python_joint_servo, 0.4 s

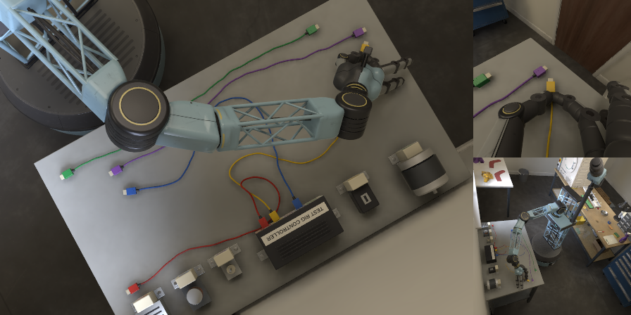R joints 7 89 69 62 -33 55 4, 793 484 26, -25 65 -72, 90 42 7, 0, tips 0 -10 175, 30 107 171, 0 9 177, -30 107 171. Torso joints 528. Base. Camera 820 -11 1486, -6 6 -100, 72 70 0
arm.servo_j([0.122, 1.557, 1.206, 1.075, -0.578, 0.965, 0.077])
arm.gripper.move(0.000)
arm.move_thumb(0.000, -0.010, 0.175)
arm.move_index(0.030, 0.107, 0.171)
arm.move_middle(0.000, 0.009, 0.177)
arm.move_ring(-0.030, 0.107, 0.171)
torso.move(0.528)
base.move(0.000, 0.000, 0.000)

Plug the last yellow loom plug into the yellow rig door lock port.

arm.servo_j([0.167, 1.499, 1.179, 1.192, -0.568, 0.838, 0.213])
arm.move_thumb(0.000, 0.013, 0.162)
arm.move_index(0.030, 0.099, 0.175)
arm.move_middle(0.000, -0.026, 0.155)
arm.move_ring(-0.030, 0.097, 0.176)
